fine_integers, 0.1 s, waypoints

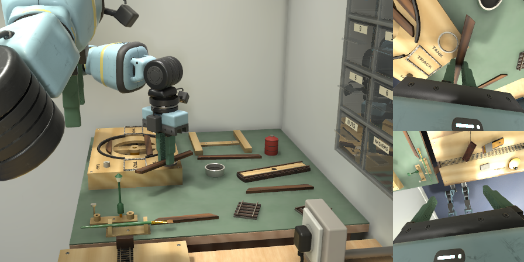R 421 -95 1119, 0 0 -100, 0 -100 0, 110. L 595 294 877, 1 -1 -100, 60 -80 1, 16. Base. Camera 479 -835 1316, 16 94 -31, 99 -17 0
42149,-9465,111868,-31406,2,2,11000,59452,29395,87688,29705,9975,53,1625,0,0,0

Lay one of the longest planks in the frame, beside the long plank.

42059,-9455,111964,-31412,2,8,11000,58702,33158,87513,28871,12292,-57,1226,23,-4,-2
